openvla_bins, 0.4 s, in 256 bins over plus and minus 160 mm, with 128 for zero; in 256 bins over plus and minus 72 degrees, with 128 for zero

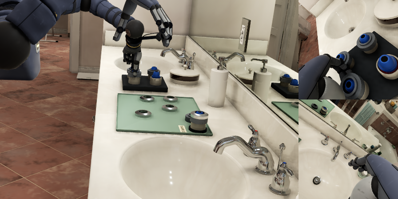R -19 -147 1026, -8 95 29, 100 8 2, 96, tips 15 -12 123, 21 106 124, 4 106 125, -13 107 122, -28 104 102. L -61 -119 1817, -8 95 30, 5 30 -95, 50, tips 15 -12 125, 23 -77 125, 6 -78 125, -10 -42 56, -22 -42 51. Base. Camera 497, 8 -95 -29

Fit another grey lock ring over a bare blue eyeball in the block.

128 128 128 128 128 128 255 128 128 128 128 128 128 128 128 128 128 128 128 128 128 128 127 132 129 128 131 129 94 127 128 128 128 128 128 128 128 128 128 127 127 128 128 128 128 128 128
